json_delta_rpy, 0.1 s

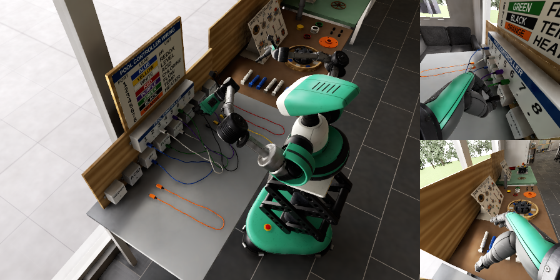R 494 -399 263, 70 1 -71, 0 -100 0, 96, tips 15 -12 123, 21 106 124, 4 106 125, -13 107 122, -28 104 102. L 609 99 211, 64 0 -77, 1 -100 1, 3, tips 15 -34 124, 16 -57 125, 7 -46 63, -10 -42 56, -22 -42 51. Base. Camera -14 975 1353, 32 -52 -79, -85 -53 0

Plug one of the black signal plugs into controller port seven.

{"left": {"position": {"x": 5.8, "y": 0.0, "z": -0.3}, "grip": 0.00}}
